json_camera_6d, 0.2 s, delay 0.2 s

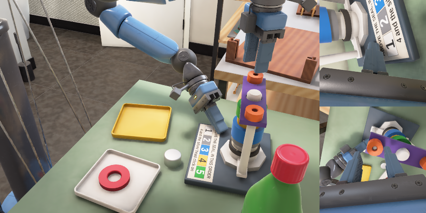R 218 -102 711, 1 82 58, 24 56 -79, 45. L 168 59 850, 43 86 -28, -27 42 87, 0. Base. Camera 1418, -1 -81 -58
{"right": {"position": [0.218, -0.102, 0.711], "rotation": [0.971, -0.142, 0.190, 0.237, 0.561, -0.793], "gripper": 0.045}, "left": {"position": [0.168, 0.059, 0.850], "rotation": [-0.860, 0.303, -0.410, -0.268, 0.415, 0.869], "gripper": 0.000}, "base": [0.000, 0.000, 0.000]}

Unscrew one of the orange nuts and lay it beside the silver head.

{"right": {"position": [0.224, -0.092, 0.710], "rotation": [0.973, -0.139, 0.184, 0.230, 0.569, -0.789], "gripper": 0.045}, "left": {"position": [0.168, 0.069, 0.856], "rotation": [-0.860, 0.302, -0.411, -0.279, 0.395, 0.875], "gripper": 0.000}, "base": [0.000, 0.000, 0.000]}
